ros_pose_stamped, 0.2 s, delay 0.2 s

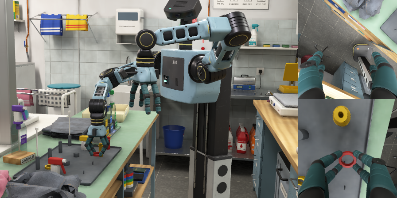R 414 -167 54, 0 1 -100, -82 58 0, 24, tips 19 -19 131, 19 21 131, -19 21 131, -19 -20 131. L 425 361 366, 0 1 -100, 0 -100 -1, 112, tips 19 66 131, 19 -66 131, -19 -66 131, -19 66 131. Base. Camera 963 1488 599, -44 -89 -16, -90 44 2
right_pose: {position: {x: 0.4137, y: -0.1670, z: 0.0542}, orientation: {x: -0.461, y: 0.888, z: 0.003, w: 0.002}}
right_gripper: {position: 0.0239}
right_thumb: {thumb_x: 0.0187, thumb_y: -0.0192, thumb_z: 0.1311}
right_index: {index_x: 0.0186, index_y: 0.0209, index_z: 0.1310}
right_middle: {middle_x: -0.0186, middle_y: 0.0207, middle_z: 0.1311}
right_ring: {ring_x: -0.0186, ring_y: -0.0202, ring_z: 0.1309}
left_pose: {position: {x: 0.4248, y: 0.3613, z: 0.3658}, orientation: {x: -1.000, y: 0.000, z: -0.001, w: 0.003}}
left_gripper: {position: 0.1117}
left_thumb: {thumb_x: 0.0186, thumb_y: 0.0661, thumb_z: 0.1310}
left_index: {index_x: 0.0186, index_y: -0.0661, index_z: 0.1310}
left_middle: {middle_x: -0.0186, middle_y: -0.0661, middle_z: 0.1310}
left_ring: {ring_x: -0.0186, ring_y: 0.0661, ring_z: 0.1310}
base: {forward: 0.0000, left: 0.0000, turn_left: 0.000}

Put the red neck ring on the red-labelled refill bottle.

right_pose: {position: {x: 0.4181, y: -0.1599, z: 0.0536}, orientation: {x: -0.461, y: 0.888, z: 0.001, w: -0.002}}
right_gripper: {position: 0.0093}
right_thumb: {thumb_x: 0.0184, thumb_y: -0.0147, thumb_z: 0.1304}
right_index: {index_x: 0.0186, index_y: 0.0147, index_z: 0.1295}
right_middle: {middle_x: -0.0186, middle_y: 0.0131, middle_z: 0.1294}
right_ring: {ring_x: -0.0186, ring_y: -0.0140, ring_z: 0.1294}
left_pose: {position: {x: 0.4301, y: 0.3702, z: 0.3609}, orientation: {x: -1.000, y: 0.000, z: 0.001, w: -0.001}}
base: {forward: 0.0564, left: 0.0782, turn_left: -0.004}
